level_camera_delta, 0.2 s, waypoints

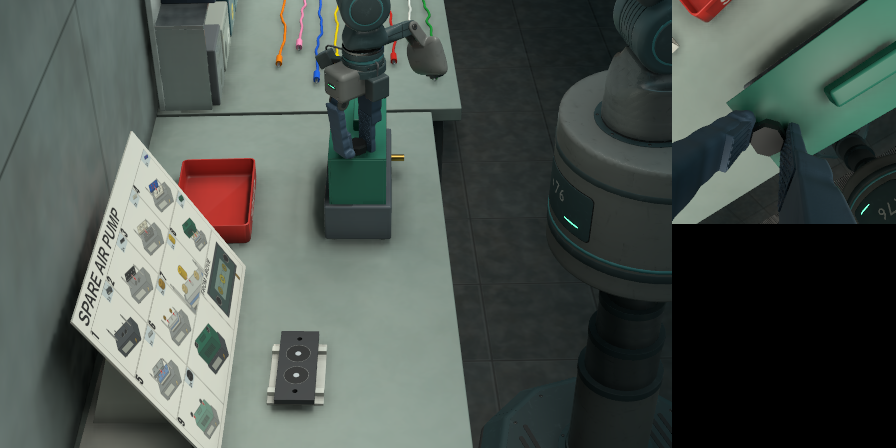R 21 969 1494, 0 100 -1, 80 0 60, 29. Camera 1146, -1 60 80, 100 2 0

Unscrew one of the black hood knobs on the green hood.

R496499505501443501472
